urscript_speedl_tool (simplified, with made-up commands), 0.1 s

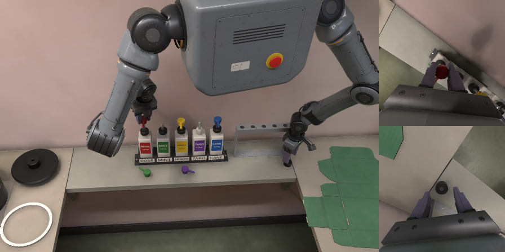R 456 1281 1119, 0 100 0, -66 0 -75, 55. L -183 1080 1146, -12 97 22, 87 0 49, 31. Base. Camera 1336, 1 70 71, 100 -1 0

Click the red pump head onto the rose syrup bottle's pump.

right: speedl(in_tool([0.000, 0.000, 0.000, 0.00, 0.00, 0.00]), a=5)
right: rq_move(105)
left: speedl(in_tool([0.000, 0.000, 0.000, 0.00, 0.00, 0.00]), a=5)
left: rq_move(255)
set_base([0.000, 0.000, 0.00])
